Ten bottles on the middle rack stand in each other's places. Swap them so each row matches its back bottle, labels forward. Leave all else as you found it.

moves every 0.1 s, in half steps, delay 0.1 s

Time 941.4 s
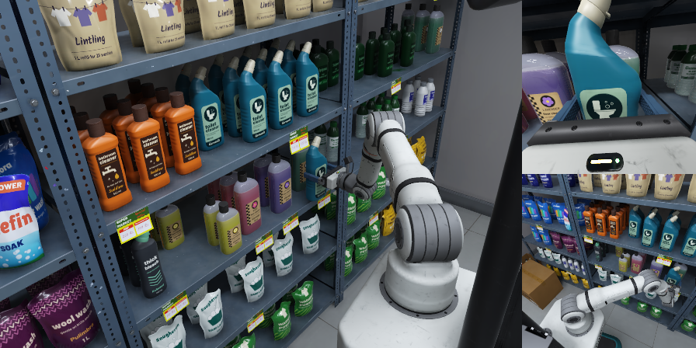C529 R544696607428500570570500572098e584617517

R497434412
R469424420
R450420430
R443418434
R439418437
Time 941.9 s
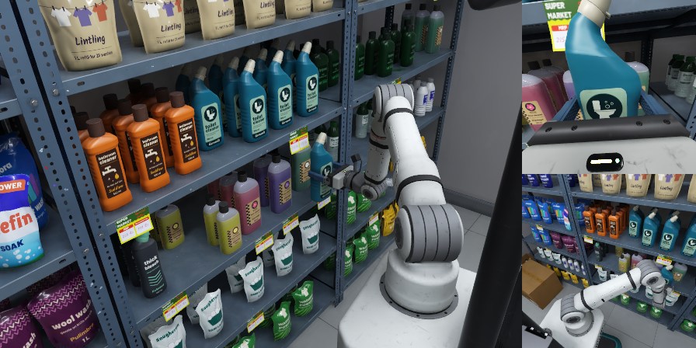C529 R541680584428500570570500572098e581591509

R439418437
R437418437
R439418437
R439418439
R441418439
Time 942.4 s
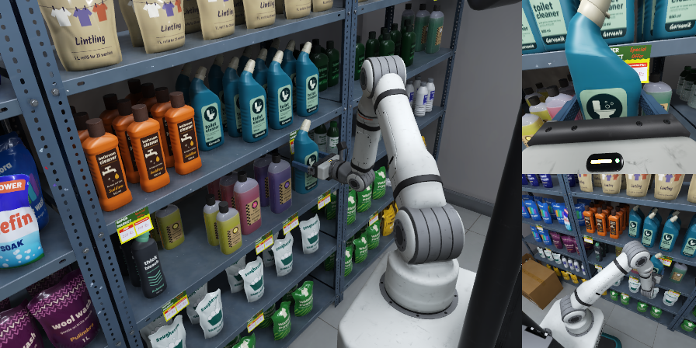C529 R525660568428500570570500572098e570570496

R441420439
R441420439
R441420439
R441420439
R441420439
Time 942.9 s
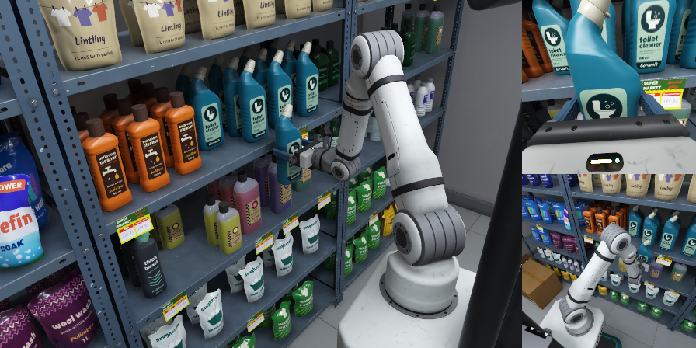C529 R510640552428500570570500572098e561553475

R441418439
R441420439
R439420441502500500500
R432422451
R421424468
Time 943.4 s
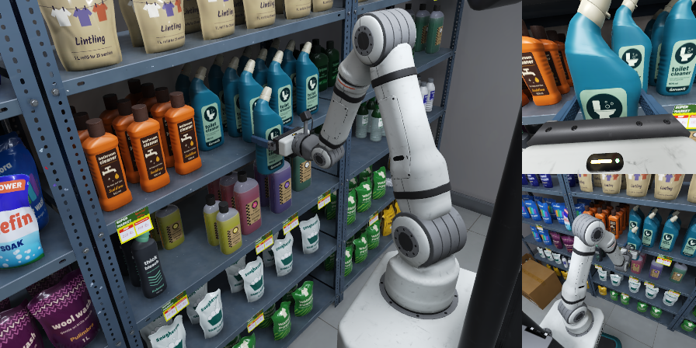C529 R494620537429500570570500571098e560541451

R413438495
R412458529
R418478551
R431492560
R448496552
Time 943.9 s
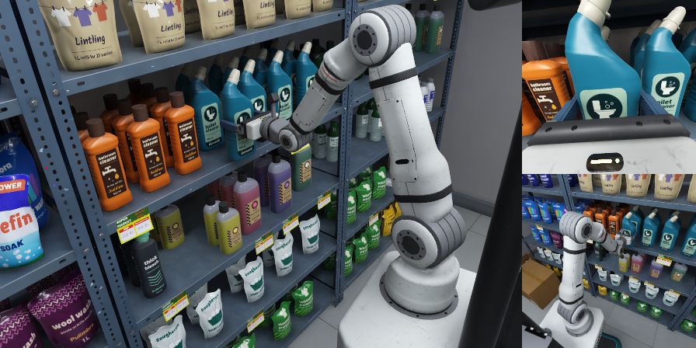C529 R472609541428500570570500572098e553543451

R461496541
R473498532
R480506524
R489512515
R496512506
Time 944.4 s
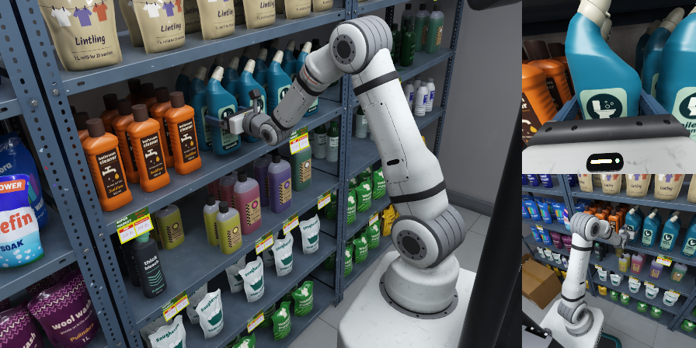C529 R463610550428500570570500572098e548546457

R502508500
hold
hold
hold
R502500498500500498512
hold
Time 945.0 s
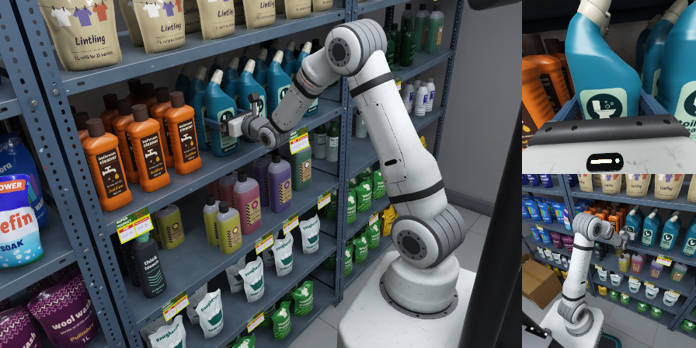C529 R462612551428500570570500572098e546548459

hold
hold
hold
hold
R500502500
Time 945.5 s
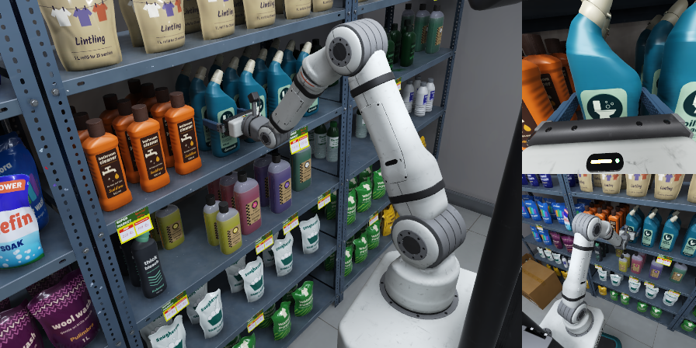C529 R462612550428500570570500572110e546547458

hold
hold
hold
R517498485
R533498467
R552496448
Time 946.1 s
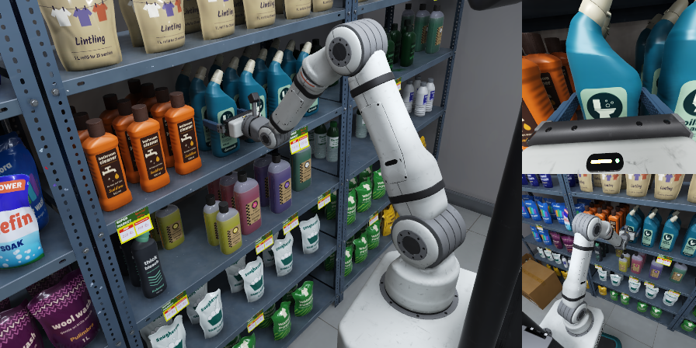C529 R464613548428501570570500572110e548546456

R563502437500500502493
R567520432
R563542433500500500500
R546570444
R525594458
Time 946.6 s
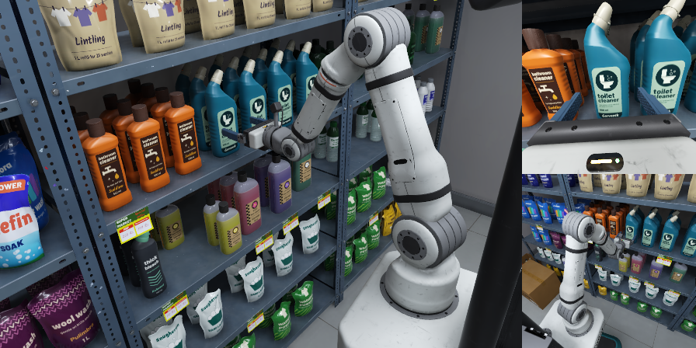C529 R479617534428500570570500572103e554542450

R506610473
R495612482
R491612487
R489612487
R489612489
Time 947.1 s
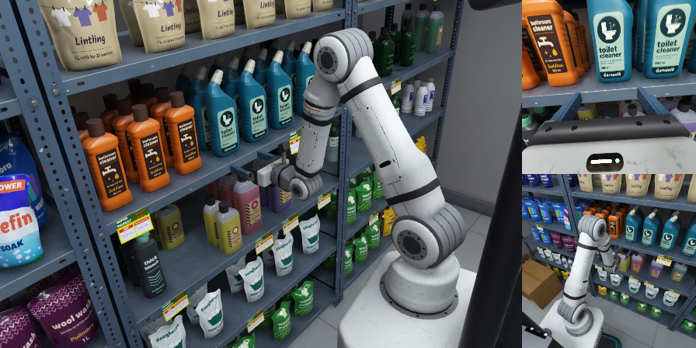C529 R480647526428500570570500572103e535559470

R489612489
R489610487
R491610487
R491610489
R489608489
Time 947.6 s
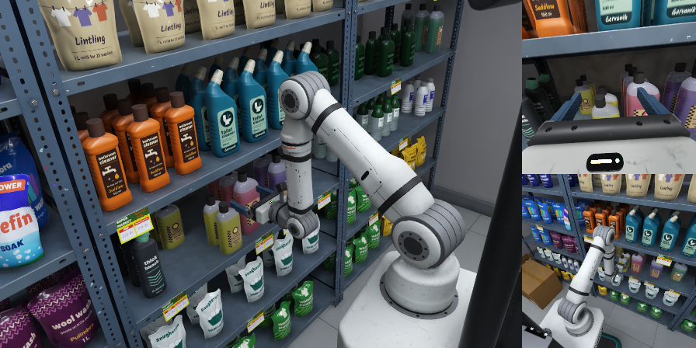C529 R478673523428500570570500572103e521581481

R491598489
R493582491
R496560494
R496542494
R498522496
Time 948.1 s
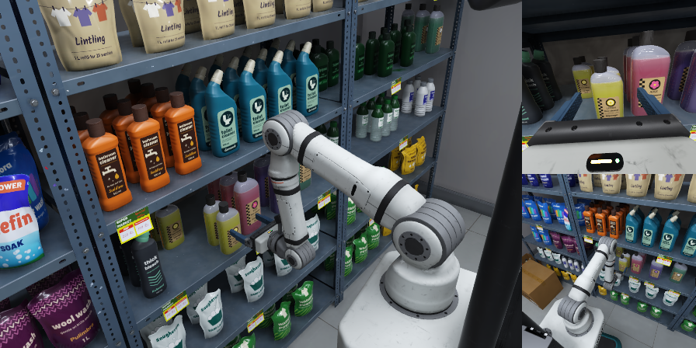C529 R475697521428500570570500572103e511605487

R500508498
hold
hold
hold
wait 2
R485500511
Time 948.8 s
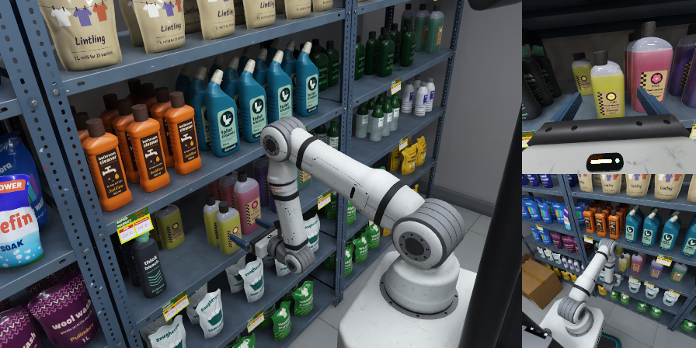C529 R475700521428500570570500572103e510608487

R470500523
R461500533
R459500539
R459500541
R461500537
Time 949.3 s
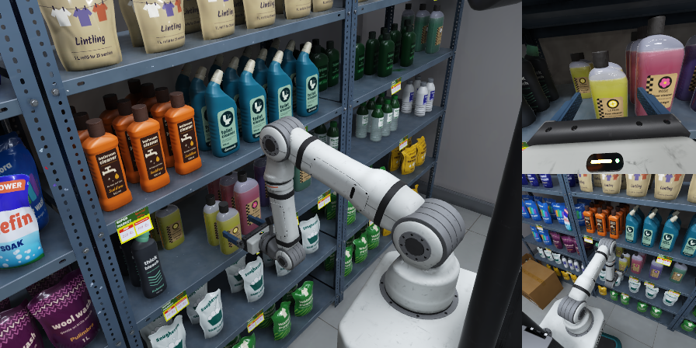C529 R467700528428500570570500572103e510607486

R466500531
R472500526
R480500520
R485498515
hold
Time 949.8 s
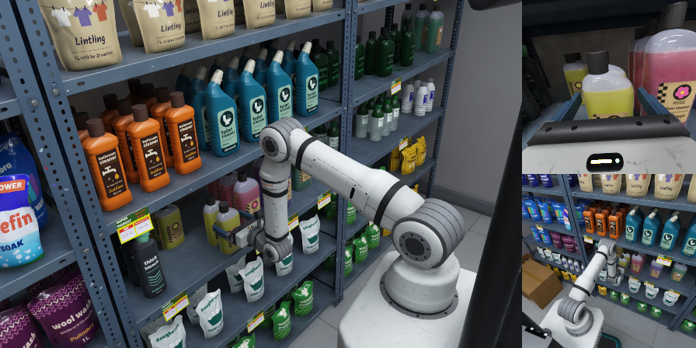C529 R459700535428500570570500572103e510608486

hold
hold
R500500500500500500460
R500500500500500500460
R500500500500500500460
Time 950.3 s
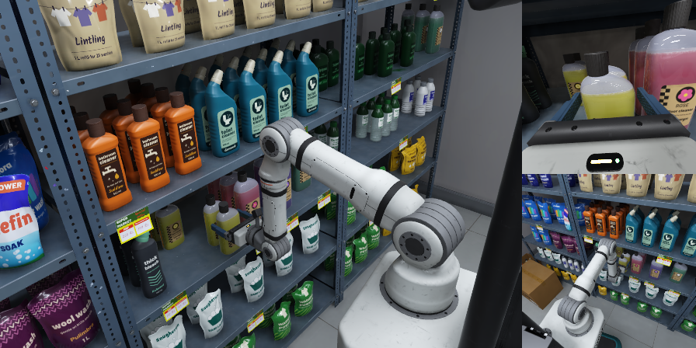C529 R458700536428500570570500572098e510608486

R500500500500500500460
R500500500500500500460
R500500500500500500490
R500494500500500500490
R500482500500500500490
R500478500
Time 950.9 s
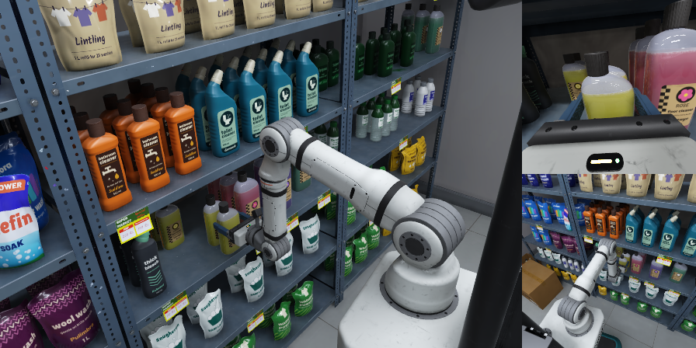C529 R458700536428501570570500572083e510607486

R502482500
R502490500
R500494500
hold
hold
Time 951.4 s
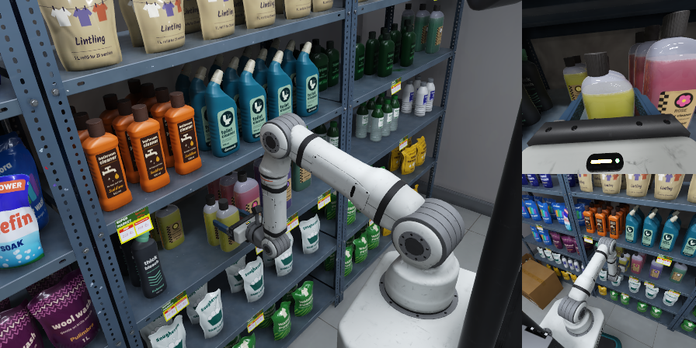C529 R458697536428500570570500572083e510605486

hold
R517496485
R535496465
R549496440
R550496422
R525496406
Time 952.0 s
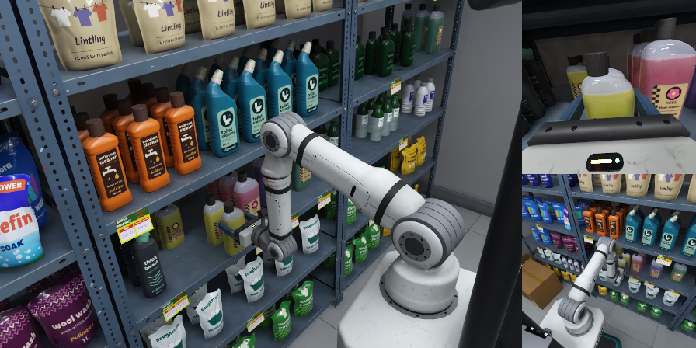C529 R466697527428501570570500572083e509604484

R488496399
R446498408
R420498428
R403496470
R398496508
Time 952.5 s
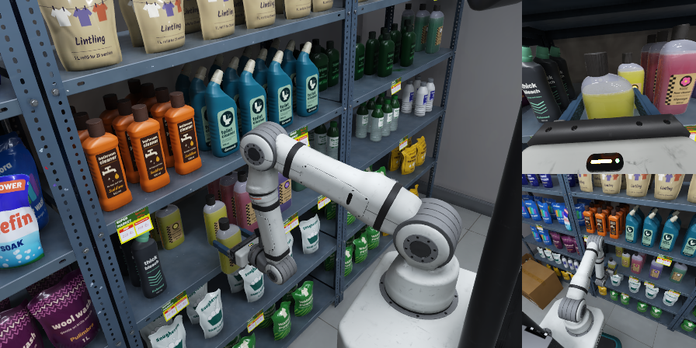C529 R456697506428500570570500572083e495604465

R407498542
R421498561
R429498570
R432496572
R435498565
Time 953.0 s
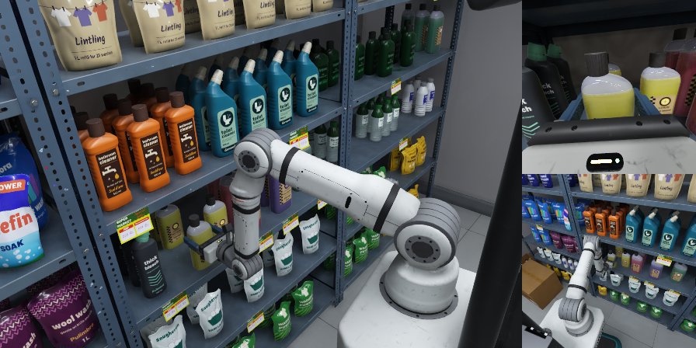C529 R434697518428500570570501572083e495607467

R443498559
R454496548
R465496539
R474502528
R484508519502500500500
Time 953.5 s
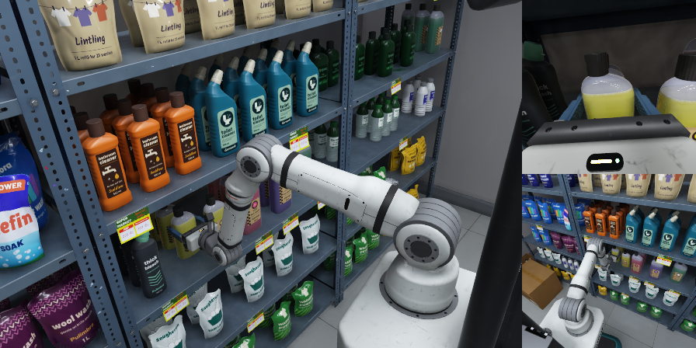C529 R420697531428500570570501572083e496613470

R491512511
R498512504
hold
hold
hold
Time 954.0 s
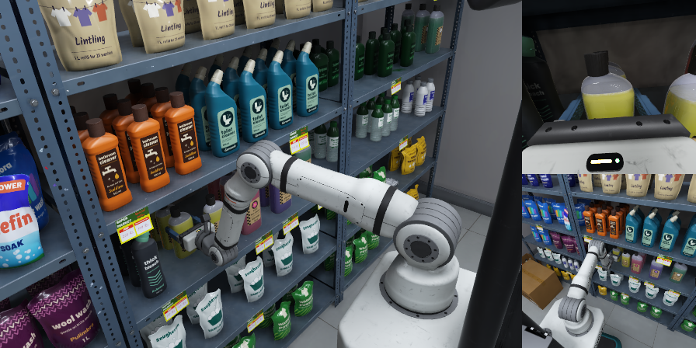C529 R419699533428500570570500572083e495616471

R502502500500500500521
hold
hold
hold
hold
hold
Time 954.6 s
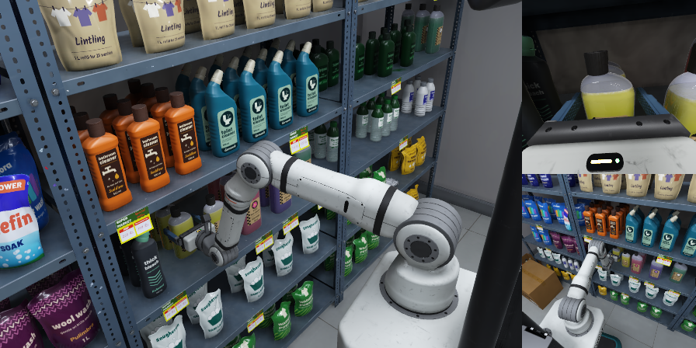C529 R419700533428500570570500572104e495617471

hold
hold
R515498485
R530498470
R548498452
R560498443
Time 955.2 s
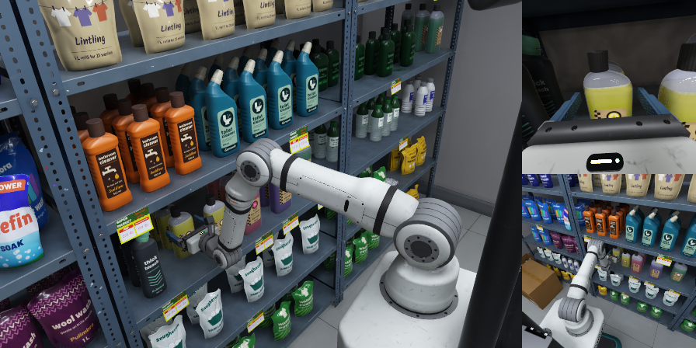C529 R424700527428500570570500572104e495613470

R565498437
R565498435
R565498437500500500500
R569500440500500500496
R581498453
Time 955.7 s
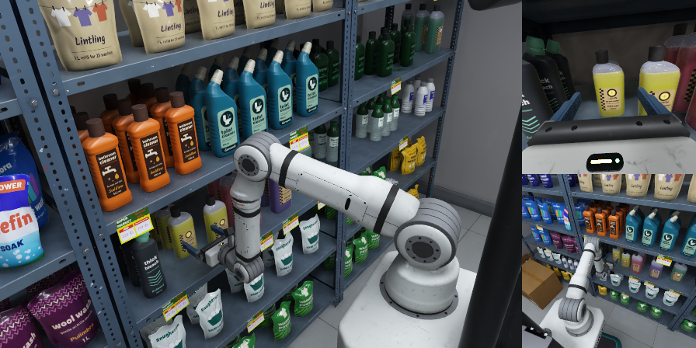C529 R442700511428500570570500572104e494608465

R592498475
R595498512
R588500545
R570500573
R551500584
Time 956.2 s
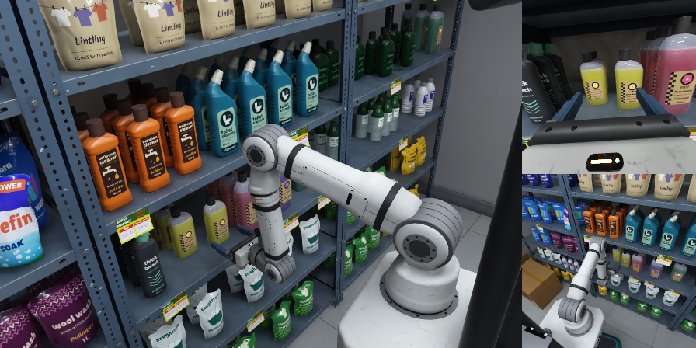C529 R463700514428500570570500572100e500607474

R519498583
R494500571
R478500552
R478500532
R487498515
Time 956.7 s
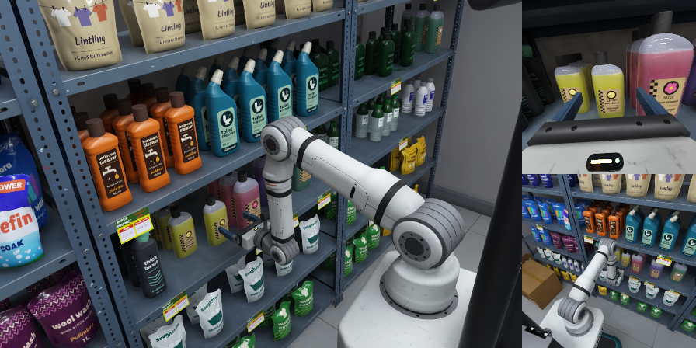C529 R463699532428500570570500572100e511607487

R494498504
hold
R500500500
hold
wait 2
R487500511
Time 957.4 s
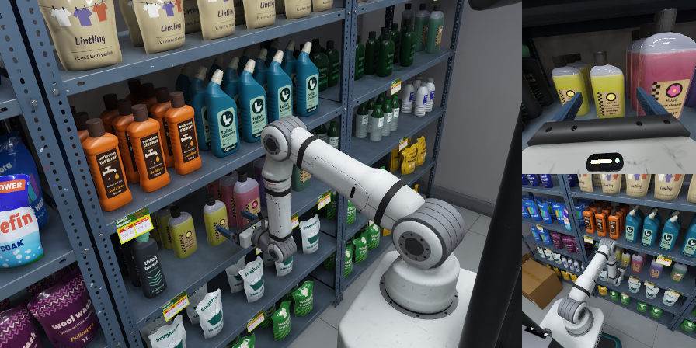C529 R463699533428500570570500572100e511607487

R472502522
R461502533
R457500538
R457498540
R461500539
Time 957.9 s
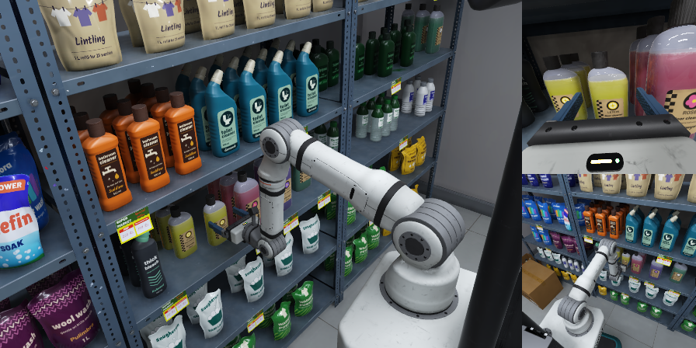C529 R453700541428500570570500572100e510609487

R469500533
R474500526
R480500520
R485500513
R493500507
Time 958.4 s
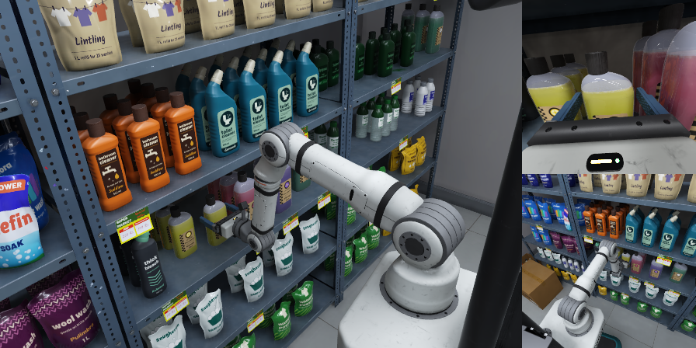C529 R446700548428500570570500572100e509612487

R498498502
hold
R502500500500500500460
R502500500500500500460
R500500500500500500460
R500498500500500500460
